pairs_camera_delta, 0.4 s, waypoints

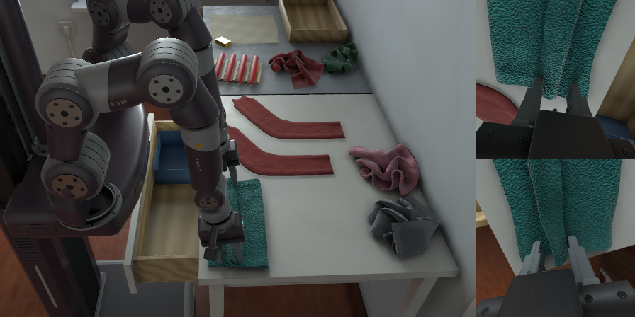R -20 225 1021, 16 73 67, 99 -15 -8, 36. L -33 61 1197, 15 72 68, -99 15 7, 36. Base. Camera 1015, 2 -74 -67

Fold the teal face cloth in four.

R: position x=-54 y=-2 z=-6 rotation rx=-0.2 ry=-5.2 rz=+5.3 | L: position x=-54 y=-3 z=-6 rotation rx=-0.6 ry=-5.3 rz=+5.6 | base forward=+0 left=+0 turn_left=+0.0
